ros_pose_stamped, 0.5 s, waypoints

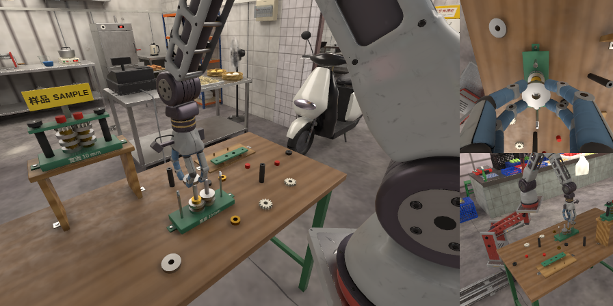R 642 -296 148, -1 0 -100, 67 -74 0, 26, tips 19 -21 146, 18 21 146, -18 22 146, -18 -23 146. Base. Camera 501 223 516, 5 -87 -49, -100 -5 -2
pose: {position: {x: 0.6422, y: -0.2959, z: 0.1482}, orientation: {x: 0.933, y: 0.360, z: -0.003, w: 0.000}}
gripper: {position: 0.0260}
thumb: {thumb_x: 0.0190, thumb_y: -0.0211, thumb_z: 0.1456}
index: {index_x: 0.0184, index_y: 0.0209, index_z: 0.1457}
middle: {middle_x: -0.0184, middle_y: 0.0225, middle_z: 0.1459}
ring: {ring_x: -0.0184, ring_y: -0.0231, ring_z: 0.1459}
base: {forward: 0.0000, left: 0.0000, turn_left: 0.000}

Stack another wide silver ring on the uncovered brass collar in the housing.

pose: {position: {x: 0.6368, y: -0.3014, z: 0.1442}, orientation: {x: 0.933, y: 0.360, z: -0.006, w: 0.001}}
gripper: {position: 0.0115}
thumb: {thumb_x: 0.0183, thumb_y: -0.0055, thumb_z: 0.1396}
index: {index_x: 0.0184, index_y: -0.0013, index_z: 0.1373}
middle: {middle_x: -0.0184, middle_y: -0.0015, middle_z: 0.1366}
ring: {ring_x: -0.0184, ring_y: 0.0009, ring_z: 0.1372}
